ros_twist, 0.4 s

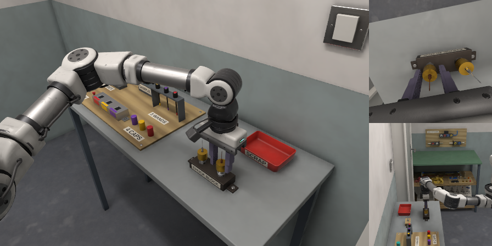R 722 -172 64, -1 0 -100, -6 100 0, 37. Base. Camera 314 -517 566, 53 63 -57, 74 -67 -5

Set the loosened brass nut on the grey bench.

twist: {linear: {x: 0.000, y: -0.001, z: -0.002}, angular: {x: -0.02, y: 0.00, z: -2.09}}
gripper: {position: 0.037}
cmd_vel: {linear: {x: 0.000, y: 0.000}, angular: {z: 0.000}}
